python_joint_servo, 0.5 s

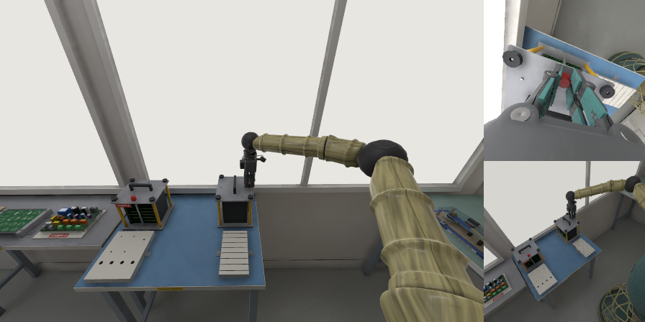R joints 103 41 71 83 102 81 139, 868 -262 1069, 0 1 -100, -98 18 0, 19. Torso joints 740. Base. Camera 138 -25 1615, 85 -23 -48, -26 -97 0
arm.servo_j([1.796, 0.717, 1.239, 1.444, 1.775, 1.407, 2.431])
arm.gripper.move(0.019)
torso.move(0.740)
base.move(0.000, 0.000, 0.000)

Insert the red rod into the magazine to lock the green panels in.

arm.servo_j([1.790, 0.716, 1.237, 1.444, 1.775, 1.400, 2.430])
arm.gripper.move(0.000)
